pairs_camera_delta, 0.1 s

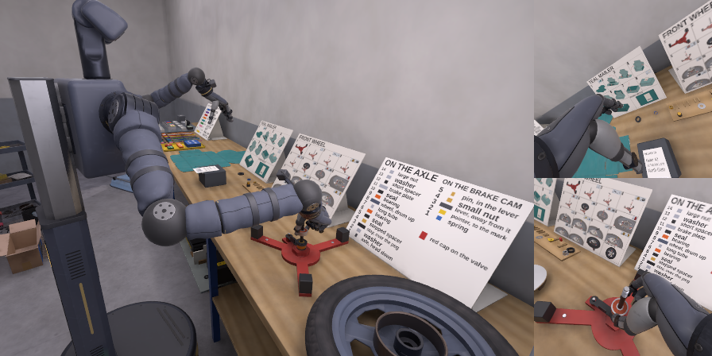R 107 154 859, -29 74 61, 77 -20 61, 16, tips 16 26 125, 16 70 125, 6 45 63, -10 43 56, -22 42 51. L -219 -272 1358, -2 94 34, -75 21 -63, 96, tips 15 12 123, 21 -106 124, 4 -106 125, -13 -107 122, -28 -104 102. Base. Camera 523, 2 -94 -34

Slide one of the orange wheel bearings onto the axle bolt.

R: position x=+0 y=+17 z=+6 rotation rx=-0.1 ry=+0.1 rz=-0.1 grip=-15 thumb thumb_x=+1 thumb_y=+14 thumb_z=-3 index index_x=+2 index_y=-14 index_z=-3 middle middle_x=+0 middle_y=+0 middle_z=+0 ring ring_x=+0 ring_y=+0 ring_z=+0 little little_x=+0 little_y=+0 little_z=+0
